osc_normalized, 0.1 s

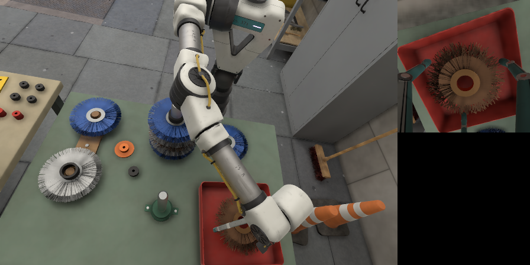R 629 181 59, 0 0 -100, -56 -83 0, 175, tips 0 -98 198, 89 52 195, -88 52 195. Base. Camera 785 -73 782, -54 3 -84, -22 96 17

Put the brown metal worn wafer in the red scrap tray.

[0.002, 0.002, -0.066, 0.000, 0.000, 0.000, -0.99, 0.000, 0.000, 0.000, 0.000, 0.000, 0.000, 0.000, 0.000, 0.000, 0.000, 0.000, 0.000]
